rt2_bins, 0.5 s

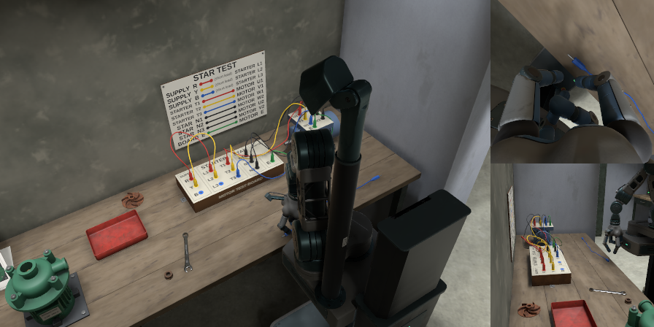R 250 64 833, 0 0 -100, 6 -100 0, 0, tips 0 -35 157, 20 0 158, 0 -24 98, -20 0 157. Base. Camera -532 624 2006, 67 -32 -67, -49 -87 -7

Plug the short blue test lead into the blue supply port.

0 142 130 114 137 128 136 255 128 128 128 128 128 128 128 128 128 128 128 128 128 128 128
